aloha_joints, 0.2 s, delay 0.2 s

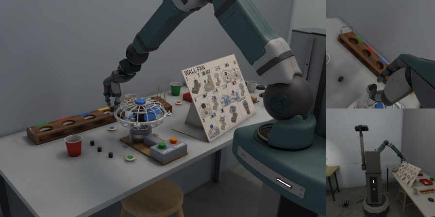R joints 69 36 99 8 6, 304 -575 148, 6 1 -100, 29 -96 0, 14, tips 15 25 124, 15 65 125, 7 43 67. Torso joints 638. Base. Camera 672 505 580, -44 -82 -37, -88 47 2
[1.198, 0.624, 1.722, 0.145, 0.097, 0.14, 0.015, 0.025, 0.124, 0.015, 0.065, 0.125, 0.007, 0.043, 0.067, 0.638, 0.000, 0.000, 0.000]

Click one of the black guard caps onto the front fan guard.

[1.204, 0.592, 1.733, 0.165, 0.092, 0.11, 0.015, 0.029, 0.124, 0.015, 0.064, 0.125, 0.007, 0.043, 0.070, 0.638, 0.000, 0.000, 0.000]
